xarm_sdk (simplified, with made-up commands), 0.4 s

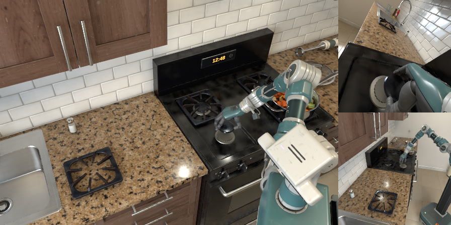R 276 -584 50, 7 6 -100, 96 25 8, 72, tips 18 9 110, 23 96 127, 3 94 128, -13 91 126, -21 39 60. Base. Camera 224 495 1166, 22 -68 -70, -95 -31 0
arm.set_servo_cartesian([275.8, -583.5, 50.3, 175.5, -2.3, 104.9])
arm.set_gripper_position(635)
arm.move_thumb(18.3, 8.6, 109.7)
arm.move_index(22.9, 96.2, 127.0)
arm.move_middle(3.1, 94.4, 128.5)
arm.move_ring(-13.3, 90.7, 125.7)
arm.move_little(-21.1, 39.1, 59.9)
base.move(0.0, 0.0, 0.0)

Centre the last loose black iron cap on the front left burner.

arm.set_servo_cartesian([278.3, -585.6, 39.0, 175.5, -2.1, 105.0])
arm.set_gripper_position(506)
arm.move_thumb(16.8, 14.4, 107.5)
arm.move_index(22.4, 91.2, 128.3)
arm.move_middle(3.3, 89.3, 128.4)
arm.move_ring(-12.2, 84.1, 126.0)
arm.move_little(-21.2, 39.1, 60.0)
base.move(0.1, -0.1, 0.0)
